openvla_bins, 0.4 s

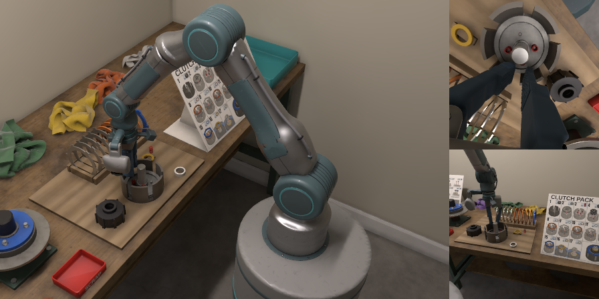R -282 64 1465, -5 76 65, -11 64 -76, 17. Base. Camera 1108, 5 -76 -65

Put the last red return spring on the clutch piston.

146 71 154 129 105 109 56 128 128 128
